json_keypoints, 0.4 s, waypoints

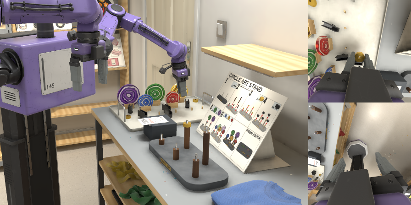R 403 -130 359, 0 0 -100, 0 -100 0, 94. L 241 626 127, 9 12 -99, 78 -62 -1, 29. Base. Camera 1250 -943 665, -57 76 -30, 80 60 0
{"right": {"points": [403.4, -129.4, 479.0, 403.4, -72.6, 358.9, 403.4, -186.6, 359.1]}, "left": {"points": [230.1, 611.3, 245.3, 259.9, 610.7, 126.5, 221.7, 641.0, 126.8]}, "base": [0.0, 0.0, 0.000]}

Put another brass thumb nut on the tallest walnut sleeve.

{"right": {"points": [403.9, -129.5, 478.9, 403.9, -72.5, 358.9, 403.9, -186.5, 358.9]}, "left": {"points": [306.9, 472.1, 273.5, 332.9, 474.9, 154.6, 298.4, 496.9, 154.7]}, "base": [0.0, 0.1, 0.000]}
